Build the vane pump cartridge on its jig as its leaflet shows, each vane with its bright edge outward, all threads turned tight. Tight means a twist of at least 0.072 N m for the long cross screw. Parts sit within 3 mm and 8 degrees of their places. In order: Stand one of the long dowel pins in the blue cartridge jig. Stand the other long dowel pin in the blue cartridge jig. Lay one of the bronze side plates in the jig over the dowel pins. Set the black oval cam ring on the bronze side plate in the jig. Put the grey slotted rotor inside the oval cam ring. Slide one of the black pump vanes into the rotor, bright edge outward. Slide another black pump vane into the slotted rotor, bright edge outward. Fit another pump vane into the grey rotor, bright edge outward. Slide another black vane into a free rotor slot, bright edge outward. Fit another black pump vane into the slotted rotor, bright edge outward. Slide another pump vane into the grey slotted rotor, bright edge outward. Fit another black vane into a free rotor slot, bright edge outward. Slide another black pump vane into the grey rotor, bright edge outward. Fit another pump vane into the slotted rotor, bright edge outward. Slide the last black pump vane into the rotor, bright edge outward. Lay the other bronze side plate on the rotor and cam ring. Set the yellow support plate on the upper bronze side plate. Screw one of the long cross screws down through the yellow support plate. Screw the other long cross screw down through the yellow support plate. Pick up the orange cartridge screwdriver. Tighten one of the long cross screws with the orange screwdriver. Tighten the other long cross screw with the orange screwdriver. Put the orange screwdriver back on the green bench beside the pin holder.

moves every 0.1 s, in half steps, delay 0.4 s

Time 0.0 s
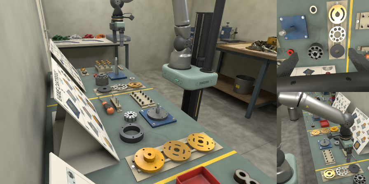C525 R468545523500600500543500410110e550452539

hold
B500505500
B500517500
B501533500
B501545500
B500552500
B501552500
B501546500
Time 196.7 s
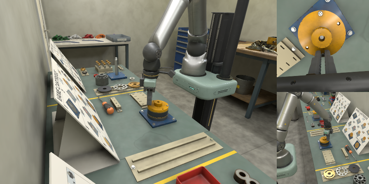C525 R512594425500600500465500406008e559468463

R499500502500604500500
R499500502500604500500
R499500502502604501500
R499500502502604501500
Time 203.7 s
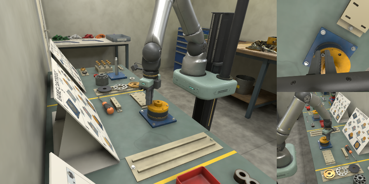C525 R512594425500600500569500572008e539469480

R500500500500606500500
R498500499500604500500
R498500499500604500500
R498500499500604500500
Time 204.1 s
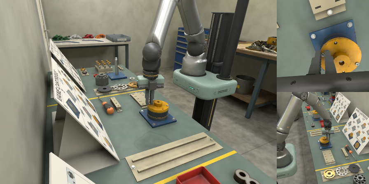C525 R512594425500600500600500499008e546468475

R498500499500604500500
R498500499500604500500
R498500499500606500500
R497500500500606500500
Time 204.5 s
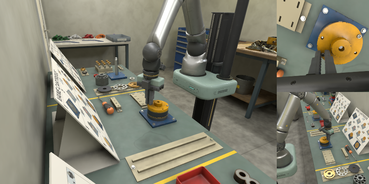C525 R512594425500600500568500427008e551467470

R497500500500604500500
R497500500500604500500
R499500502502604501500e533508472
R499500502502606501500
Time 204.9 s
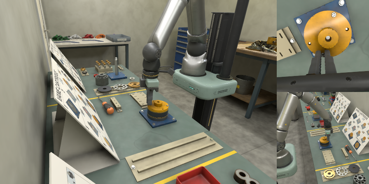C525 R512594425500600500484500401008e557468465

R499500502500604500500
R499500502500604500500
R499500502502606501500
R499500502502604501500
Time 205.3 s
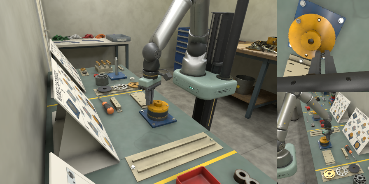C525 R512594425500600500423500436008e563469459

R499500502502604501500
R500500500500606500500
R498500499500604500500
R497500500502580501500
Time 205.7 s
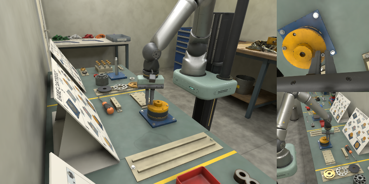C525 R512594425500600500401500511008e569472454

R499502502502538501500
hold
hold
R500502500500500500510
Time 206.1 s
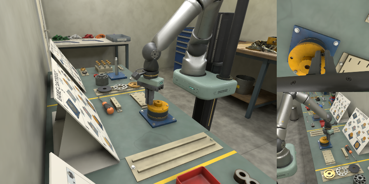C525 R512594425500600500434500575007e575476449

R500502500500500500507
hold
R500502500
R500498500
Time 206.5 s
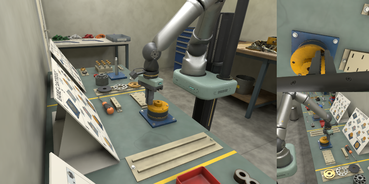C525 R512594425500600500437500578007e576476448

R500490500
R502480501
R502476501
R497480500502498501524
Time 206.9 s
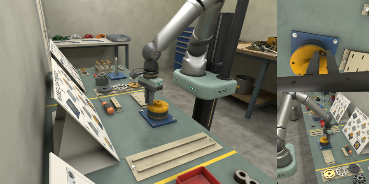C525 R512594425500600500437500578014e576476448

R486490502505490504500
R474496505509478504500
R453500513515462506500
R436500515521450506500
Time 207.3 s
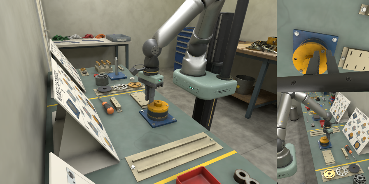C525 R511589425499600501436499577032e577474450

R424500515526440505500
R416500519532434504500
R414498521533434502500
R416498519536434499500
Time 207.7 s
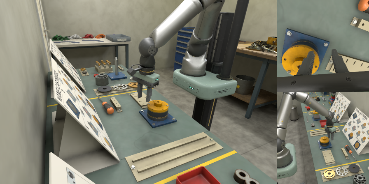C525 R502589427494599511419489557038e574477447

R416508519539436494500
R418520519540438493500
R424532518537446490500
R436540515533454490500
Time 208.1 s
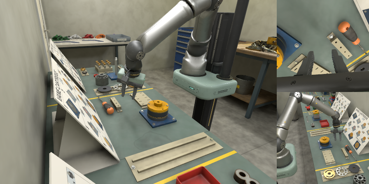C525 R481589433482593533402481498038e565486441

R452538511524466491500
R471528506516480495500
R486518502508490499500
R496510499
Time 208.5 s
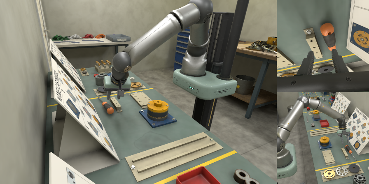C525 R466595436474584548408494460038e554499436

R500502500
hold
hold
R501508498
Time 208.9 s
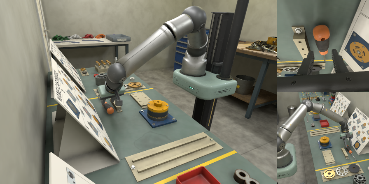C525 R462600437471581551413501451038e551505434

R500516497
R500526497500502500500
R500532500
R500530500
R500522500
